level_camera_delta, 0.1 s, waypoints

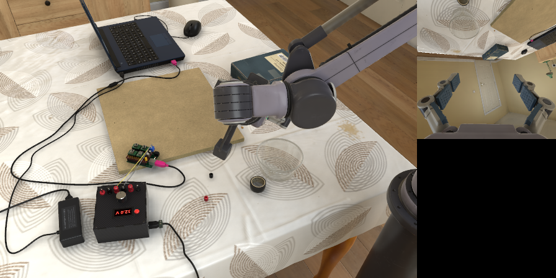R 91 450 573, 26 60 76, -85 -24 47, 106. Camera 715, 0 69 72, 100 1 0

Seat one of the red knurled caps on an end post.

hold
